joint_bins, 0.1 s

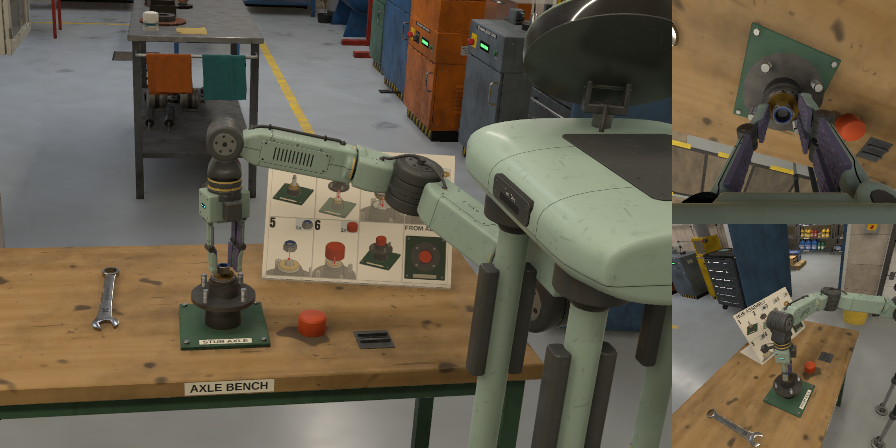R joints -19 102 -84 64 98 -101 -114, 613 497 140, 0 0 -100, 32 -95 0, 32. Torso joints 620. Base. Camera -1010 632 864, 91 -20 -37, -19 -98 5

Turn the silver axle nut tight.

128 127 130 129 126 127 104 69 128 128 128 128
